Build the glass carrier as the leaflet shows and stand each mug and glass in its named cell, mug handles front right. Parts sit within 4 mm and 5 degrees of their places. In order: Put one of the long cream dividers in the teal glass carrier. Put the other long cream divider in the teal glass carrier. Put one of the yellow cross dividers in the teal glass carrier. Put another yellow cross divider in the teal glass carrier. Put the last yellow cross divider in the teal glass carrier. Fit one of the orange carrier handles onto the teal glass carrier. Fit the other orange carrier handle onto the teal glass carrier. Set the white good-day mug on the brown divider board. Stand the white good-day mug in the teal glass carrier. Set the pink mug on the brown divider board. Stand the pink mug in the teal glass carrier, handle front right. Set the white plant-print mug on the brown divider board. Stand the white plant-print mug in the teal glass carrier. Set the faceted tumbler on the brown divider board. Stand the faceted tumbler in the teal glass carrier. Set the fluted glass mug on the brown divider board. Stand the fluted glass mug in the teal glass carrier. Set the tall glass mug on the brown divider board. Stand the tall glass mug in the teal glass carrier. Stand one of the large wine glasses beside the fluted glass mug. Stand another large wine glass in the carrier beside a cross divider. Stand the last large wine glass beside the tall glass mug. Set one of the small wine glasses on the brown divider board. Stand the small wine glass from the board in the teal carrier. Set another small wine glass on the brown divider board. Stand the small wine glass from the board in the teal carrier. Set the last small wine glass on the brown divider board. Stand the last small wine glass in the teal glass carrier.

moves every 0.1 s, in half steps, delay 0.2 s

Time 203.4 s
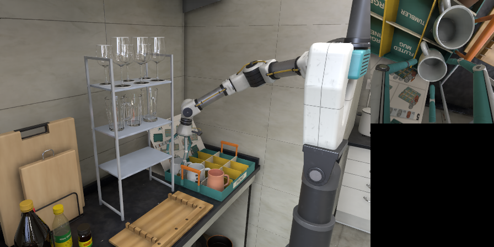C518 R494651582482598499436488424089t500448700i544526700m456525700e584533558

R542418445495534524500
R545426440493536524500e608458547
R543432437491536525500e616486538
R539432437492536527500e612504531
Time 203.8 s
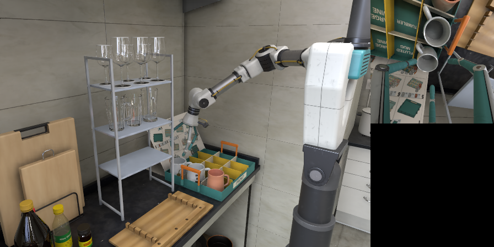C518 R500635575470595503425478438096t500446700i547527700m453527700e601519568

R535430438494536526500
R530428435494536526500
R525426432494536526500
R519424432494536526500
